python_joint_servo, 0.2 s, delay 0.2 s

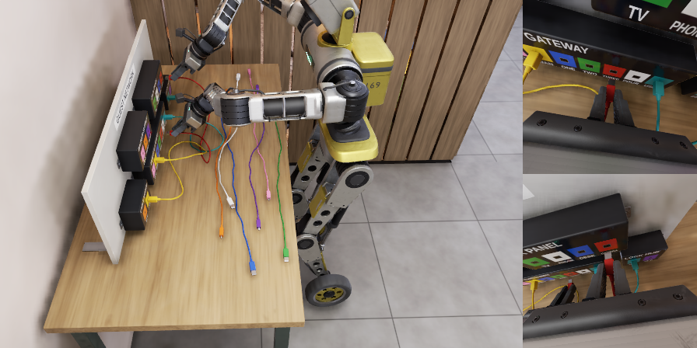R joints 111 49 -117 117 -130 65 -93, 535 -207 187, 71 -7 -71, -10 -100 0, 14. L joints 90 1 -117 84 -138 62 -79, 549 -59 59, 70 -7 -71, -9 -100 0, 14. Torso joints 440. Base. Camera 403 1137 1039, -9 -69 -72, -99 13 0
right.servo_j([1.932, 0.852, -2.037, 2.042, -2.266, 1.127, -1.617])
right.gripper.move(0.014)
left.servo_j([1.570, 0.014, -2.035, 1.459, -2.401, 1.091, -1.380])
left.gripper.move(0.014)
torso.move(0.440)
base.move(0.000, 0.000, 0.000)

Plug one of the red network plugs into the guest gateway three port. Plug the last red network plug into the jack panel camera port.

right.servo_j([1.933, 0.852, -2.037, 2.043, -2.266, 1.128, -1.617])
right.gripper.move(0.000)
left.servo_j([1.560, 0.002, -2.037, 1.392, -2.397, 1.046, -1.419])
left.gripper.move(0.000)
